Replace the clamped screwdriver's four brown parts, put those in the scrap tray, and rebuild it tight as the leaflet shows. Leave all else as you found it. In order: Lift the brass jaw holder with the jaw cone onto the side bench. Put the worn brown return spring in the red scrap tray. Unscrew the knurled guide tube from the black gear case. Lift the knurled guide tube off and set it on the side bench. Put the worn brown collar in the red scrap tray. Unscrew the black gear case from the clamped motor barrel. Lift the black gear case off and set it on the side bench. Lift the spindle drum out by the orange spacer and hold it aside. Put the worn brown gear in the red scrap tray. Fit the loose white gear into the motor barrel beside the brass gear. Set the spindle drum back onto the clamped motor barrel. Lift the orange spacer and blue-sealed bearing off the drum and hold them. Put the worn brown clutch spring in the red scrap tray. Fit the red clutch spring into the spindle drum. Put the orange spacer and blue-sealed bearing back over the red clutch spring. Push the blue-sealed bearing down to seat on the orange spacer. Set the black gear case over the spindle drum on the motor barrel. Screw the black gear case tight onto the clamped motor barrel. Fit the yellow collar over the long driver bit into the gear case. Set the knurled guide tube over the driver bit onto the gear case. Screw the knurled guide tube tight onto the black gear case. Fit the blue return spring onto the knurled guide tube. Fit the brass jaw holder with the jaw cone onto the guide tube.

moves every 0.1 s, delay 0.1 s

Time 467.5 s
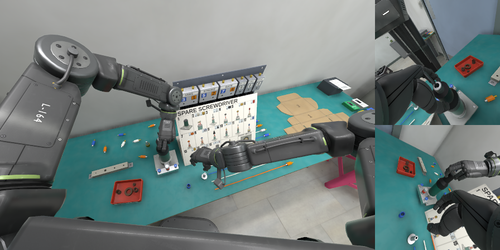C553 R511635303500600500417500556031t513518605i520561605m505561605r492534556l482533550e601563290 L472628325477597498482497598047t512490604i520430606m505431606r492465551l482466546e435540314 E504552

L495499502500418499500r500500502e414535468
L494498502500418499500l500500502e421523461
L495498502500418500500r500500501e433506459
L496498501500419499500r500501501e442497458
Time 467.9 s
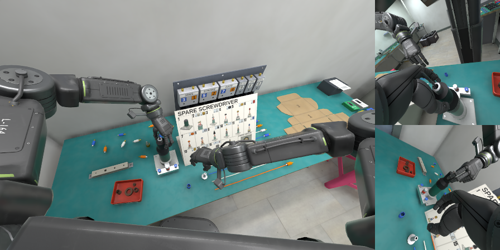C553 R511635303500600500417500556031t513518605i520561605m505561605r492534556l482533550e601563290 L471628326486597481413497549046t512490604i520431606m505431606r492466554l482467549e409550305 E504552

L497498499500426499500e455493463
L498498498501433498500
L500497498501444498500e487474485
L501496496501454497500e491479489
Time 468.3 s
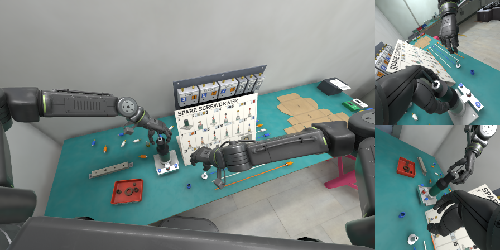C552 R511634303500600500417500556031t513518605i520561605m505561605r492534556l482533550e601563291 L470629327503597477405495469046t512490604i520431606m505431606r492466555l482467550e394548294 E504552

L503496495500462497500e487503487
L503498494499462497500e479531480
Re501500500 L501499496500452499500e479548477
L498499499501438500500e487551484
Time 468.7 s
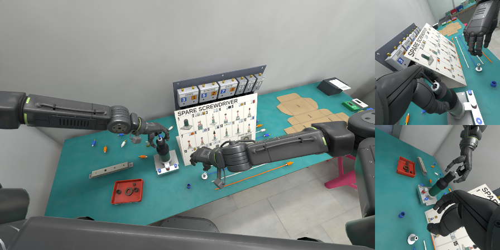C552 R511635303500600500417500556031t513518605i520561605m505561605r492534556l482533550e601563290 L471628325514597481429496430046t512490604i520431606m505431606r492466555l482467550e390546290 E504552

L497497501503427500500
L498496502504422500500e521535519
L501496500504430499500e534517534
L505497498503441499500e552477553
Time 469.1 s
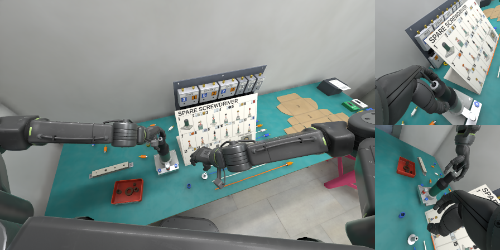C552 R512635303500600500417500556031t513518605i520561605m505561605r492534556l482533550e601563291 L471629325522597496500496400046t512490604i520431606m505431606r492466555l482467550e391562290 E504552

Re500500500 L504498497502450499500e574438561
L500498499502458501500e581425555
L495497501502470503500e563438536
Lm500501499
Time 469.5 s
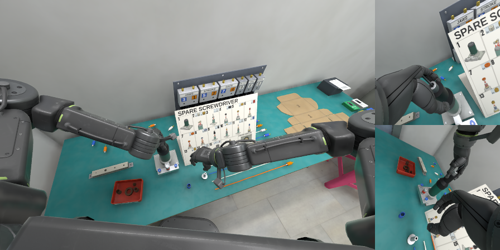C553 R511635303500600500417500556031t513518605i520561605m505561605r492534556l482533550e601563290 L472628325524597509551496414047t512490604i520431606m505431606r492466555l482467550e411545306 E504552

hold
hold
L498500500
hold
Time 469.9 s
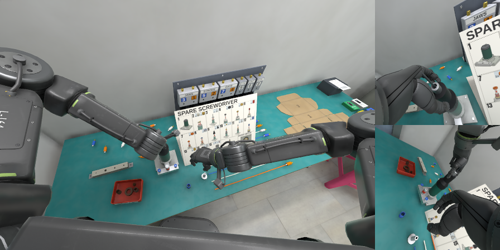C552 R511635303500600500417500556031t513518605i520561605m505561605r492534556l482533550e601563291 L471628325520597513559498419046t512490604i520431606m505431605r492466555l482467550e416542308 E504552

hold
L499499500
L498499500
hold
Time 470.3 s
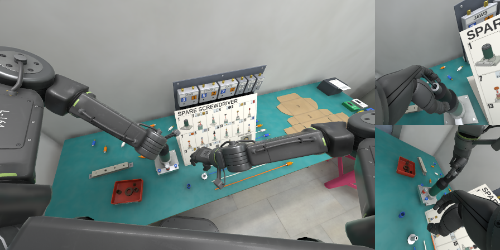C552 R511635303500600500417500556031t513518605i520561605m505561605r492534556l482533550e601563290 L470628326520597513559498419046t512490604i520431606m505431605r492466555l482467550e415542308 E504552

hold
hold
hold
L500500499500501500500t500496500i500504500m500503500
L500500499500502500500t500495500i500505500m500504500
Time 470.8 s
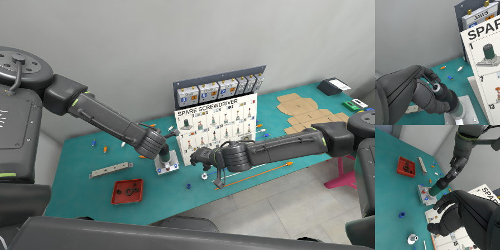C552 R511635303500600500417500556031t513518605i520561605m505561605r492534556l482533550e601563290 L470628326520597513559498419046t512490604i520431606m505432605r492466555l482467550e415542308 E504552

L500500499500505500500t500495500i500505500m500504500
L500499499500508500500t500496500i500506500m500504500
L500499499500513500500t500499500i500506500m500504500
L500499499500520500500t500501500i500506500m500504501e480499490
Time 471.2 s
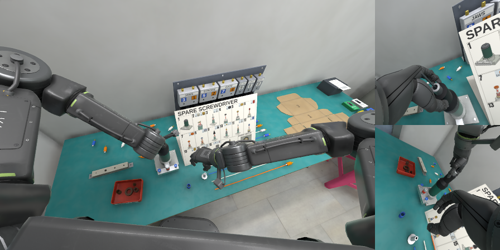C552 R511635303500600500417500556031t513518605i520561605m505561605r492534556l482533550e601563290 L470628326521597511555498416035t513486605i520439606m505437605r492466555l482467550e414541307 E504552

L499500500500537500500i500501500m500504501e453513474
L499500501500556500500t500499500i500502499m501500500e433523457
L499500501500570500500t500494499i499505499m500502499l500500499e428526447
L499499501501576500500t501489498i499507498m500504498r500500498l500500498e441520450
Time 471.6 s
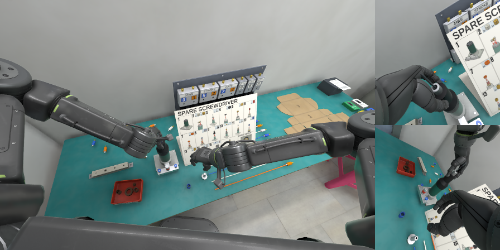C552 R511635303500600500417500556031t513518605i520561605m505561605r492534556l482533550e601563290 L470628326523597500517496401034t513486605i520440605m505439605r492466555l482467550e398546297 E504552

L500498501501574499500t501486497i499509498m500506498l501500498e464506466
L502498500501569497500t499488498i499510498r500500497l501500498e493483491
L502497501501556496500t498490498i499512498m500507498l501500498e517463511
L501497503502541496500t499492499m500509498r500500498l500500498e523463517
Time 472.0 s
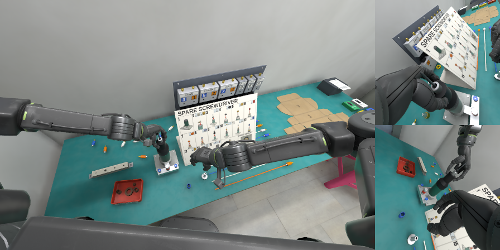C552 R511635303500600500417500556031t513518605i520561605m505561605r492534556l482533550e601563290 L470629325516597484449494414031t514482604i520438605m505438605r492467553l483467548e390547290 E504552

L500497504503529498500t502492499r500500498l500500498
L501497503503524499500i499510498r500500498l500500498
L501498501501524500500t500489498m500506498r500500498e492532497
L501498500500536500500
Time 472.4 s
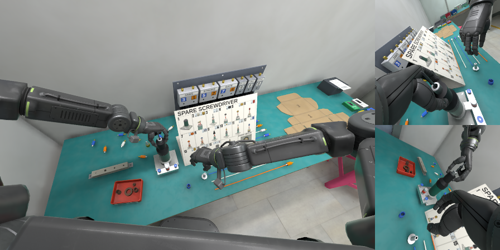C552 R511634303500600500417500556031t513518605i520561605m505561605r492534556l482533550e600563290 L470628326511597480419498442031t515484605i521440606m505440605r492467550l482467545e394539293 E504552

L501498500499552500500r500499498l500499499
L502498500499566499500
L503498499498575498500e540527533
L504498498498579498500t496490497i498511497r499499499l500499499e553515539
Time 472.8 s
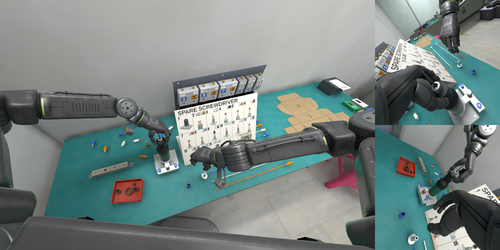C552 R511634303500600500417500556031t513518605i520561605m505561605r492534556l482533550e601562291 L470628327497597478400496495031t515483604i521439606m505439605r492466548l482466544e397554298 E504552

L504497497498581498500e563504541
L504497496498581499500e571488540
L503497496498582500500e579472535
L503497497499582501500e589455529
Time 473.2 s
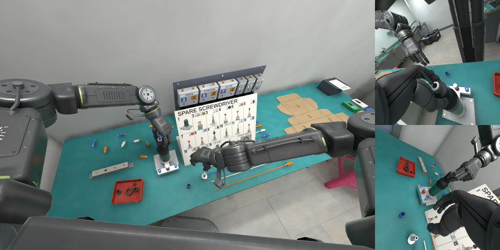C552 R511635303500600500417500556031t513518605i520561605m505561605r492534556l482533550e601563291 L471629326482597486431498572031t513483604i520440605m505439605r491465547l482465543e417553309 E504552

L502497497500581501500e590448519
L501497497500581502500e582453509
L499497497500581502500e566463502
L499497497500581502500e550470497
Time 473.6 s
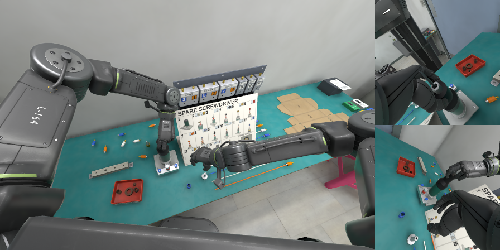C552 R511634303500600500417500556031t513518605i520561605m505561605r492534556l482533550e601563291 L471629326478598505511497599031t513484604i520440605m505439605r491465547l482465543e441538314 E504552

L499497498500580502500
L499497498500564502500t499489498i499510498r500499499
L500497498500540502500e515487496
L501497499500519501500
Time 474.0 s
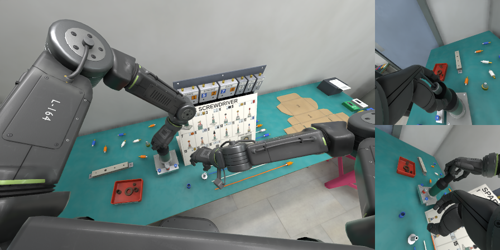C552 R511635303500600500417500556031t513518605i520561605m505561605r492534556l482533550e601563290 L470629326487597519574497567031t512483604i520440605m505439605r491465547l482465543e448533313 E504552

L501497499
hold
hold
L501498499500497501500t501491499i498509498
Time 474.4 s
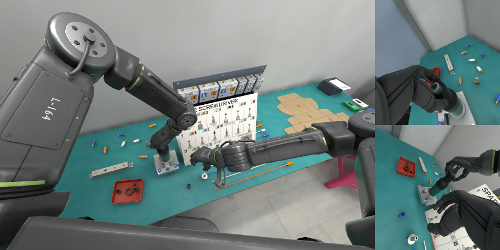C552 R511634303500600500417500556031t513518605i520561605m505561605r492534556l482533550e601563290 L471628325490597520584498554031t512483604i521440605m505439605r491464547l482465543e450531313 E504552

L501498499500494501500t500496499i499504499m500503499
L502497499500489501500t500500499i501500500m500499500
L502497499501482500500t500501500i500499500m500499500
L502498499501464500500t500502500i500499500m500499500e493510503
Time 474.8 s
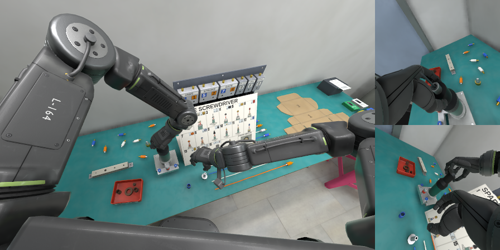C552 R511634303500600500417500556031t513518605i520561605m505561605r492534556l482533550e601563290 L471628326488597519580498560034t511484603i521438606m505437605r491464547l482465543e450532313 E504552

L502498500500444500500t500503501i500498500m500499500
L502498500500430500500t500504500i500497499m500497499e475519504
L501499502499422500500t501504500i499493499m500496499r500500503l500500501
L500499503499420500500t501503500i499495500m500496500r500501503l500502504e450524499
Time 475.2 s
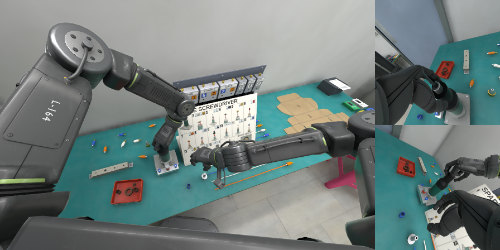C552 R511635303500600500417500556031t513518605i520561605m505561605r492534556l482533550e600563290 L471628325479597510535497594040t511487604i521435605m505434605r491464547l482465543e443537314 E504552

L498499503499419500500r500502506l500501503e436528494
L497499502499419500500r500500504e425533487
L496499502499419500500r500500503l500500501e417536477
L496499502499418500500r500500502l500500501e415535468
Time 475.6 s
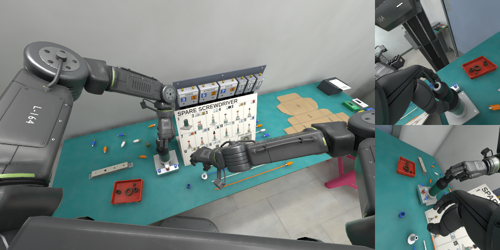C553 R511635303500600500417500556031t513518605i520561605m505561605r492534556l482533550e601563290 L471628326479597491451498587046t512490604i520431605m505431605r492466553l482466546e422546311 E504552

L495498502500418500500r500501502l500500501
L495498501500418499500l501500501
L496498500500420499500r500500501l501500501
L497497499500426498500l500500501e454493462
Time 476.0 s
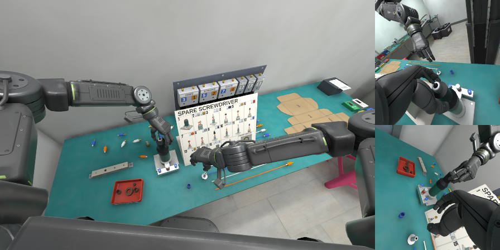C552 R511634303500600500417500556031t513518605i520561605m505561605r492534556l482533550e601563290 L470628326492597478402496518046t512490604i520431605m505431605r492466555l482467548e400550299 E504552

L499497499501433498500l500500501
L500497498501443498500l500500501e486475484
L501497496501454497500e490481488
L502496494500461497500l500500501e487503486
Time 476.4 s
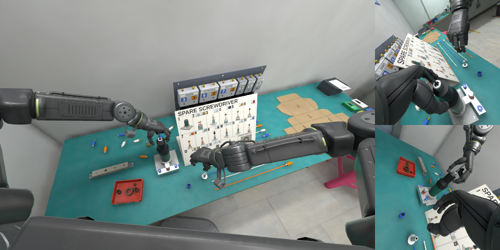C552 R511635303500600500417500556031t513518605i520561605m505561605r492534556l482533550e601563291 L470629327508598479414496449046t512490604i520431605m505431605r492466555l482467549e393544292 E504552

Re500500500 L503497494499461498500e480530480
Re500500500 L501498496500450499500e480547478
L498499499501437500500
L497497501503426500500l501501500
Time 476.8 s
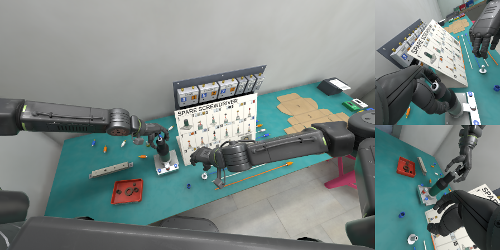C552 R511635303500600500417500556031t513518605i520561605m505561605r492534556l482533550e601563290 L471628325516597482438495422046t512490604i520431605m505431605r492466555l482467550e388551287 E504552

L499495502504422499500e521534520
L502495500504430499500e535515536
L505497498503442499500e554474554
Re499500500 L504498497502451500500e575436561
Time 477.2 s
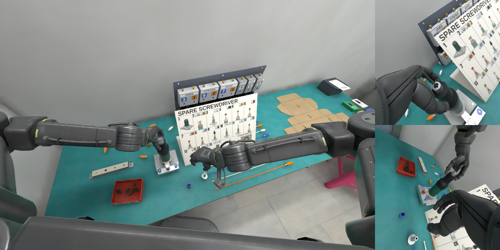C552 R511635303500600500417500556031t513518605i520561605m505561605r492534556l482533550e601563291 L470628325524597501519496402046t512490604i520431605m505431605r492466555l482467550e395561294 E504552

L499498499502460502500e579423554
L494497501502472503500
Lm500501500e534467515
hold
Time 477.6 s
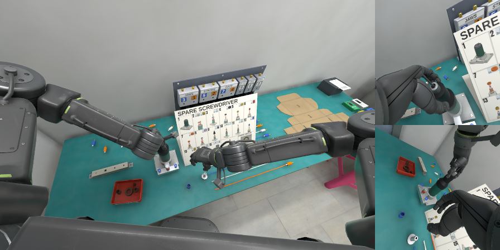C553 R511635303500600500417500556031t513518605i520561605m505561605r492534556l482533550e601563290 L471628325523597511554497416046t512490604i520431605m505431605r492466555l482468550e411545306 E504552

hold
hold
L500500500
Lt500495501i500505500m500505500
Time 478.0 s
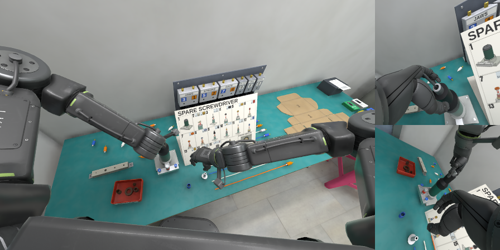C552 R511634303500600500417500556031t513518605i520561605m505561605r492534556l482533550e601563290 L470627325520597513559498419046t512490604i520431605m505431605r492466555l482468550e415541308 E504552

L500500499500501500500
L500499499500503500500t500495500i500505500m500505500
L500499499500505500500t500496500i500505500m500505500
L500499500500509500500t500496500i500505500m500505500
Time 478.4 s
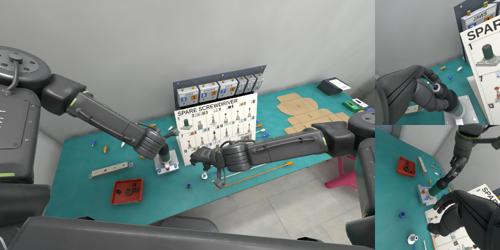C552 R511634303500600500417500556031t513518605i520561605m505561605r492534556l482533550e601563290 L470627326520597512558498418036t512485605i520436605m505437605r492466555l482468550e414541308 E504552

L499499500500514500500t500501500i500506500m500505500
L499500500500525500500t500498500i500501500m500501500e473502486
L500500500500543500500t500491498i499502499m500502499r500500499e446517469
L500500501500561500500t500485497i499504499m500504498r500500497l500500498e430526453
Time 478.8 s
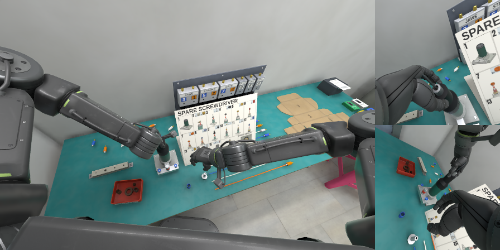C552 R511635303500600500417500556031t513518605i520561605m505561605r492534556l482533550e601563290 L470627326522597508542498409033t513485605i520440606m505439606r492466555l482468550e407542304 E504552

L498500502500573500500t500485497i499506499m500506498e431526446
L498499502501576500500i499508498m500508498l501500498e450516455
L499499502502571499500r500500498l501499498e474499474
L501499501501564497500t498488497r500500498e498480496
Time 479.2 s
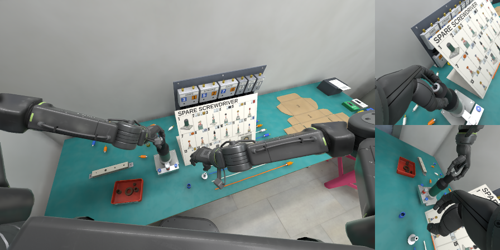C552 R512634303500600500417500556031t513518605i520561605m505561605r492534556l482533550e601563291 L471628326520597491479495402031t515482604i520439605m505439605r492466553l482467548e392547292 E504552

L501498502501551496500t497488497r500500498l500500498e514469510
L501498503502539497500e519475515
L501498504502531498500r500500498l500500498
L501498503502531499500e499525502
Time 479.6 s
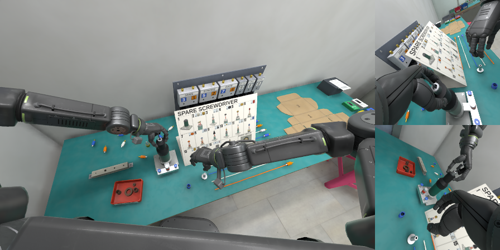C553 R511635303500600500417500556031t513518605i520561605m505561605r492534556l482533550e601563290 L470628325513597480423497436031t513482604i520439605m505438605r492466550l482467545e393540292 E504552

L501499502500542500500
L501499501499557499500i499507499r500499498l500499499
L502498501498569499500
L504498499498577498500e540526533
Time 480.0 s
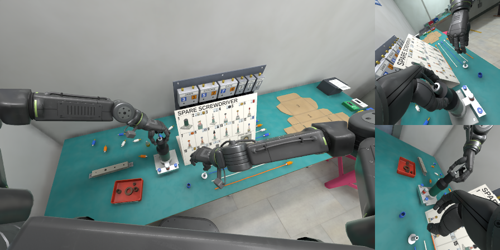C552 R511634303500600500417500556031t513518605i520561605m505561605r492534556l482533550e601563291 L470628327501598478403495477031t515482604i520438605m505439605r492466548l482466544e395552296 E504552

L504498498498580498500t495488497i499509498r500499499l500499499e555514540
L504498497498582498500e564502541
L504498497498582499500e573485540
L504498496499582500500e583468536
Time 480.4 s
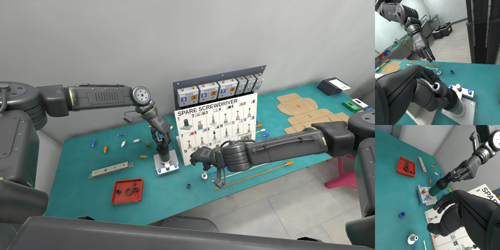C552 R511635303500600500417500556031t513518605i520561605m505561605r492534556l482533550e601563291 L470628326486597482413497549031t514482604i520438605m505438605r492465547l482465543e406556304 E504552

L503498496499582501500e591452528
L502498496499582501500e592449518
L501497497500581502500e581455508
L500498497500581502500e565466501
